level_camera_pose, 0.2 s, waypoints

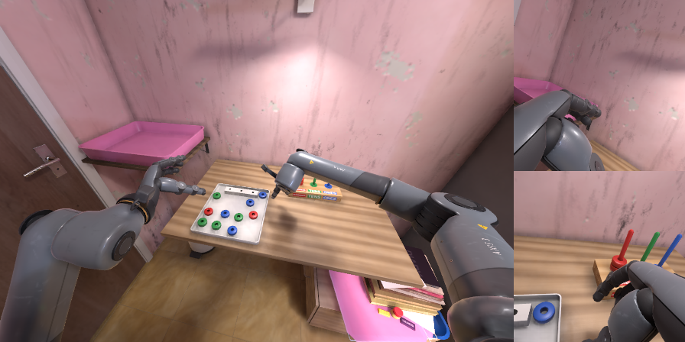R 94 498 548, -31 92 23, 65 3 76, 33, tips 17 13 123, 27 80 125, 6 44 75, -13 40 66. L -178 271 362, 59 42 69, 63 30 -72, 96, tips 17 13 122, 29 -106 124, 6 -107 125, -18 -107 121. Camera 604, 0 58 82, 100 0 0
R524624387469592523565503576033t500500500i500500500m500500500r500500500 L455568340559542569563530428096t500500500i500500500m500500500r500500500

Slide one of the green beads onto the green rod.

R511627382466592517552503585033
